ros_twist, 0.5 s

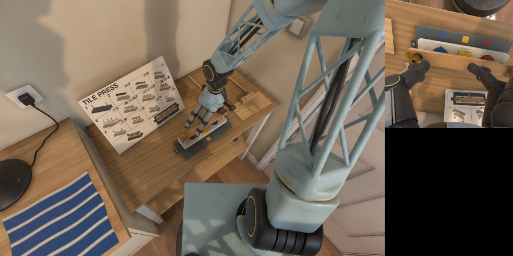R 512 127 933, 0 -1 -100, -70 71 0, 76, tips 0 -51 176, 30 124 157, 0 49 178, -30 125 157. Base. Head 1 59. Camera 8 205 1646, 52 1 -85, 2 -100 0

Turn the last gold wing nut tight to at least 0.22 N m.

twist: {linear: {x: 0.042, y: -0.073, z: -0.002}, angular: {x: 0.00, y: 0.00, z: 0.00}}
gripper: {position: 0.077}
thumb: {thumb_x: 0.000, thumb_y: 0.000, thumb_z: 0.000}
index: {index_x: 0.000, index_y: 0.000, index_z: 0.000}
middle: {middle_x: 0.000, middle_y: 0.000, middle_z: 0.000}
ring: {ring_x: 0.000, ring_y: 0.000, ring_z: 0.000}
cmd_vel: {linear: {x: 0.000, y: 0.000}, angular: {z: 0.000}}
head: {pan: 0.00, tilt: 0.00}
